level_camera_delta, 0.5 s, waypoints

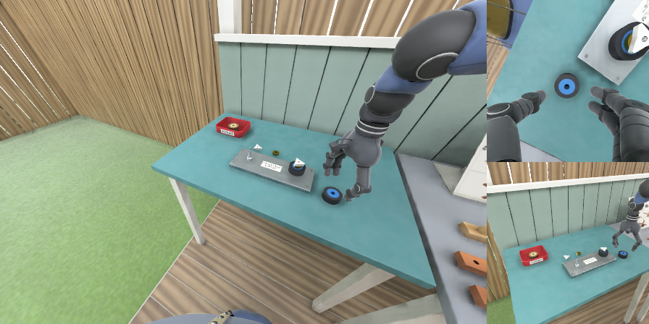R 302 380 343, 0 100 0, -6 0 100, 77, tips 0 -51 177, 15 49 178, -15 49 178. Camera 455, 0 65 76, 100 0 0

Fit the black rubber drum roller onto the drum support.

R492518494t500500500i500500500m500500500
